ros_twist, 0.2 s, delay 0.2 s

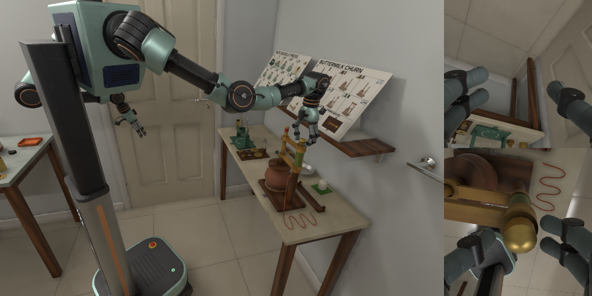R 582 -529 357, 0 0 -100, -32 -95 0, 41, tips 0 -29 145, 12 28 146, -12 28 146. L 244 249 229, 37 -4 -93, 9 100 -1, 54, tips 0 36 146, 12 -35 146, -12 -35 147. Base. Camera -237 -863 758, 63 61 -48, 71 -71 3

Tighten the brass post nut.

right_twist: {linear: {x: 0.000, y: 0.000, z: 0.000}, angular: {x: 0.02, y: 0.02, z: 0.00}}
right_gripper: {position: 0.041}
right_thumb: {thumb_x: 0.000, thumb_y: 0.000, thumb_z: 0.000}
right_index: {index_x: 0.000, index_y: 0.000, index_z: 0.000}
right_middle: {middle_x: 0.000, middle_y: 0.000, middle_z: 0.000}
left_twist: {linear: {x: 0.000, y: 0.000, z: 0.000}, angular: {x: 0.00, y: 0.00, z: 0.00}}
left_gripper: {position: 0.054}
left_thumb: {thumb_x: 0.000, thumb_y: 0.000, thumb_z: 0.000}
left_index: {index_x: 0.000, index_y: 0.000, index_z: 0.000}
left_middle: {middle_x: 0.000, middle_y: 0.000, middle_z: 0.000}
cmd_vel: {linear: {x: 0.000, y: 0.000}, angular: {z: 0.00}}
